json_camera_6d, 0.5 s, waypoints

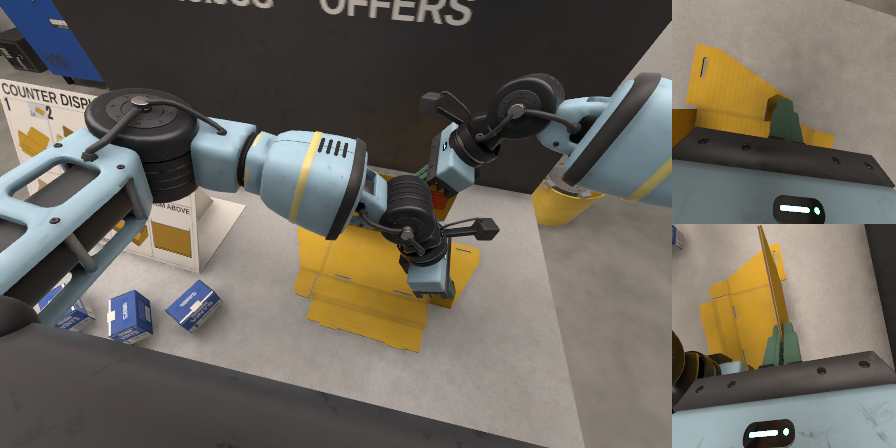R 130 -61 498, -49 40 77, 29 -76 58, 2. L 195 117 482, 50 65 58, -29 75 -59, 0. Base. Head 12 52. Camera 1300, 0 -61 -79
{"right": {"position": [0.130, -0.061, 0.498], "rotation": [-0.821, -0.511, -0.255, 0.292, -0.760, 0.581], "gripper": 0.002}, "left": {"position": [0.195, 0.117, 0.482], "rotation": [0.817, -0.124, -0.564, -0.295, 0.751, -0.591], "gripper": 0.000}, "base": [0.000, 0.000, 0.000], "head": [0.208, 0.909]}

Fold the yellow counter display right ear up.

{"right": {"position": [0.130, -0.060, 0.499], "rotation": [-0.820, -0.514, -0.252, 0.294, -0.756, 0.584], "gripper": 0.000}, "left": {"position": [0.200, 0.121, 0.514], "rotation": [0.817, -0.124, -0.564, -0.293, 0.752, -0.590], "gripper": 0.000}, "base": [0.000, 0.000, 0.000], "head": [0.209, 0.909]}
